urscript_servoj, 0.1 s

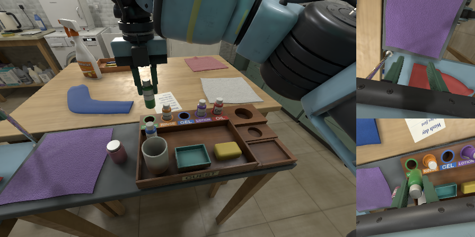R joints 144 0 -85 58 -75 104 -120, 567 20 153, -1 0 -100, 1 -100 0, 29. L joints 144 59 -81 102 106 -113 -43, 481 342 149, -1 0 -100, -100 -1 1, 49. Torso joints 280. Base. Head -9 42. Camera 234 -12 337, 73 -11 -67, -15 -99 0
servoj([2.5201, 0.0057, -1.4878, 1.0170, -1.3104, 1.8210, -2.0950]) # right
rq_move(188) # right
servoj([2.5151, 1.0384, -1.4216, 1.7752, 1.8492, -1.9655, -0.7546]) # left
rq_move(142) # left
set_torso([0.280])
set_base([0.000, 0.000, 0.0000])
set_head([-0.1531, 0.7338])

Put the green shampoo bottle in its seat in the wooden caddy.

servoj([2.4753, -0.0174, -1.5093, 1.0072, -1.3433, 1.7727, -2.0962]) # right
rq_move(194) # right
servoj([2.5152, 1.0380, -1.4214, 1.7756, 1.8500, -1.9653, -0.7536]) # left
set_base([0.000, 0.000, -0.0001])
